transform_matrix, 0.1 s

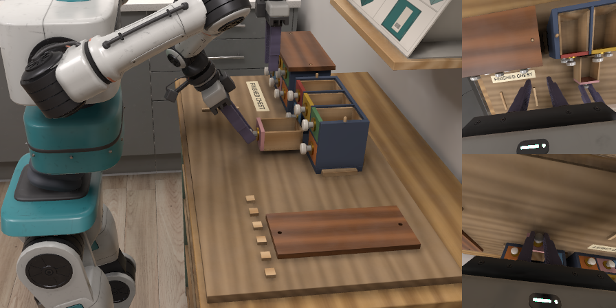R 425 14 61, 57 0 -82, -1 100 -1, 23. L 509 193 167, 0 0 -100, 0 -100 0, 42. Base. Camera 225 -1178 724, 11 85 -51, 99 -12 2
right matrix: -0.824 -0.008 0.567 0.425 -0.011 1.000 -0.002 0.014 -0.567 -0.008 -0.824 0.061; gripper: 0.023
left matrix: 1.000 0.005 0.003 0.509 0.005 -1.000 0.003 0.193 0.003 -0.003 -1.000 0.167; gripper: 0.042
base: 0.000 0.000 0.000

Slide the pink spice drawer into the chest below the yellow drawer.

right matrix: -0.819 -0.008 0.574 0.427 -0.016 1.000 -0.009 0.015 -0.574 -0.017 -0.819 0.062; gripper: 0.000
